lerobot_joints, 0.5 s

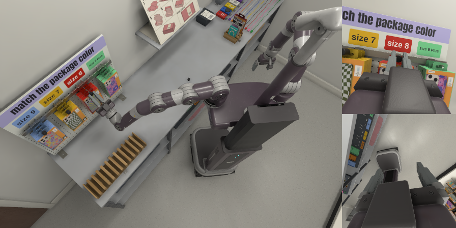R joints 8 20 32 117 0 11 -8, 342 -230 216, 0 0 -100, 0 -100 0, 94. L joints 98 91 -5 49 -43 -91 34, 117 850 403, 60 59 53, 71 -71 -1, 18. Torso joints 821. Base. Camera -501 508 1435, 41 -6 -91, -10 -99 2
{"right_j1.pos": 8.0, "right_j2.pos": 20.0, "right_j3.pos": 32.0, "right_j4.pos": 116.9, "right_j5.pos": -0.1, "right_j6.pos": 11.2, "right_j7.pos": -7.9, "right_grip.pos": 100, "left_j1.pos": 98.1, "left_j2.pos": 90.9, "left_j3.pos": -4.6, "left_j4.pos": 48.8, "left_j5.pos": -42.9, "left_j6.pos": -91.2, "left_j7.pos": 33.9, "left_grip.pos": 20, "t1.pos": 820.7, "forward.pos": 0.0, "left.pos": 0.0, "turn_left.pos": 0.0}

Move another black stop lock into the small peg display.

{"right_j1.pos": 7.5, "right_j2.pos": 20.1, "right_j3.pos": 31.9, "right_j4.pos": 116.7, "right_j5.pos": -0.6, "right_j6.pos": 11.4, "right_j7.pos": -6.9, "right_grip.pos": 100, "left_j1.pos": 96.4, "left_j2.pos": 94.6, "left_j3.pos": -6.8, "left_j4.pos": 42.8, "left_j5.pos": -41.9, "left_j6.pos": -86.7, "left_j7.pos": 36.2, "left_grip.pos": 0, "t1.pos": 820.7, "forward.pos": 0.0, "left.pos": 0.0, "turn_left.pos": 0.0}
